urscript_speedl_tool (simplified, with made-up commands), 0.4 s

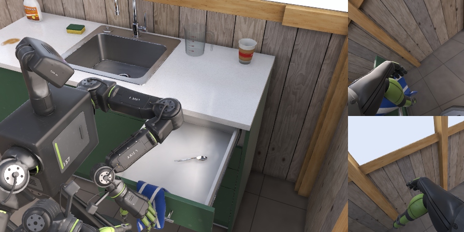R -83 734 426, 77 54 35, 45 -6 -89, 96, tips 15 -12 123, 21 106 124, 4 106 125, -13 107 122, -28 104 102. L -117 1001 664, 3 100 7, -93 1 38, 70, tips 15 -4 124, 21 -89 126, 4 -89 125, -13 -90 122, -27 -91 109. Camera 1832, 0 63 78, 100 -1 0

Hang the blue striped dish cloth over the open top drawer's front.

right: speedl(in_tool([0.000, 0.000, 0.000, 0.00, 0.00, 0.00]), a=5)
right: rq_move(0)
right: set_thumb([0.000, 0.000, 0.000])
right: set_index([0.000, 0.000, 0.000])
right: set_middle([0.000, 0.000, 0.000])
right: set_ring([0.000, 0.000, 0.000])
right: set_little([0.000, 0.000, 0.000])
left: speedl(in_tool([0.039, -0.005, -0.079, 0.04, 0.03, 0.01]), a=5)
left: rq_move(69)
left: set_thumb([0.000, 0.000, 0.000])
left: set_index([0.000, 0.000, 0.000])
left: set_middle([0.000, 0.000, 0.000])
left: set_ring([0.000, 0.000, 0.000])
left: set_little([0.000, 0.000, 0.000])
